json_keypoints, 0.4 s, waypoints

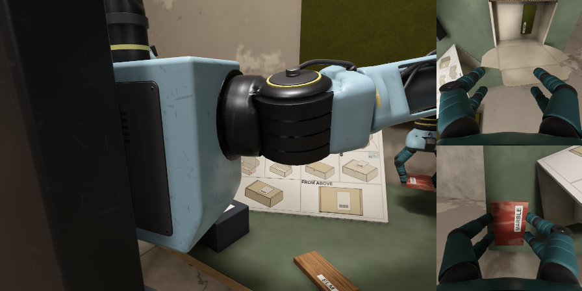R 543 -484 96, 1 0 -100, 13 99 0, 49, tips 19 -32 130, 19 33 131, -19 32 131, -19 -33 131. L 388 241 344, 37 0 -93, 39 91 16, 77, tips 19 47 131, 19 -47 131, -19 -47 131, -19 47 131. Base. Camera -246 -291 374, 86 43 -26, 44 -90 -4
{"right": {"points": [542.0, -484.7, 215.7, 538.6, -518.7, 95.6, 547.4, -450.2, 95.8], "thumb": [18.6, -32.2, 130.5], "index": [18.6, 33.0, 131.0], "middle": [-18.6, 32.3, 131.0], "ring": [-18.6, -32.9, 131.0]}, "left": {"points": [342.6, 241.1, 455.3, 406.3, 285.6, 351.8, 368.7, 197.2, 336.4], "thumb": [18.5, 46.8, 131.0], "index": [18.6, -46.7, 131.0], "middle": [-18.6, -47.1, 130.9], "ring": [-18.6, 47.1, 131.1]}, "base": [0.0, 0.0, 0.000]}

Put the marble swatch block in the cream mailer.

{"right": {"points": [533.0, -470.1, 368.9, 531.1, -496.5, 248.8, 536.7, -442.8, 249.0], "thumb": [18.6, -16.3, 126.7], "index": [18.6, 7.4, 124.1], "middle": [-18.6, 6.8, 124.3], "ring": [-18.6, -8.0, 124.2]}, "left": {"points": [343.1, 241.2, 455.2, 406.9, 285.7, 351.6, 369.2, 197.1, 336.2], "index": [18.6, -47.7, 130.9], "middle": [-18.6, -47.4, 130.9]}}
